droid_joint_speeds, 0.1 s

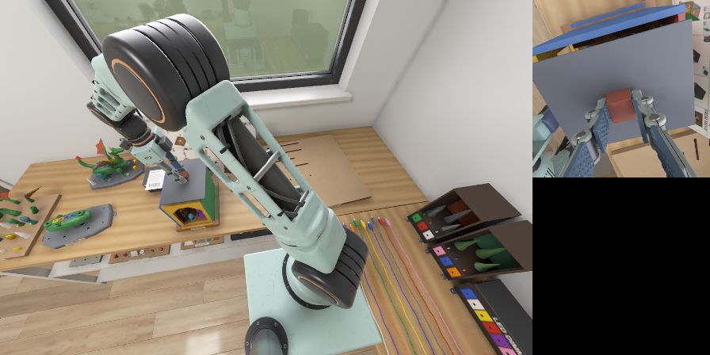R joints -46 40 1 82 -8 67 -39, 419 365 1041, -1 -19 -98, 100 0 -1, 29. Torso joints 443. Base. Head -10 55. Camera -9 124 1569, 56 -10 -82, -17 -99 0

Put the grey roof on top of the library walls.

[-0.02, 0.07, 0.01, -0.06, 0.00, -0.01, 0.03, 0.85, 0.000, 0.000, 0.000, 0.00, 0.00, 0.00]
